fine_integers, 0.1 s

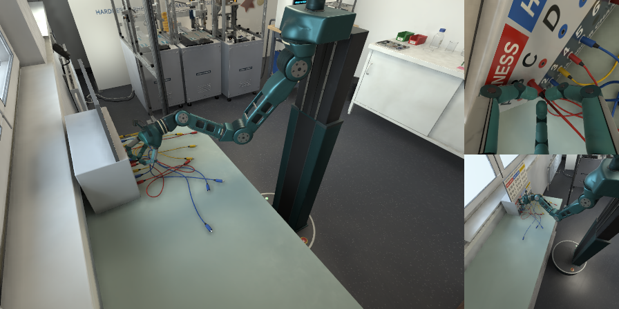R 692 -136 129, 65 3 -76, -76 -3 -65, 15, tips 0 -16 136, 13 8 136, -13 8 136. Base. Camera 753 685 792, -40 -65 -64, -86 50 2
69240,-13581,12947,-18481,17661,-6466,1497,0,-1646,13618,1335,770,13573,-1341,774,13574,0,0,0

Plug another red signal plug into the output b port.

69248,-13593,12903,-18485,17665,-6459,2166,0,-1898,13686,1670,981,13635,-1675,984,13631,-1,0,-1
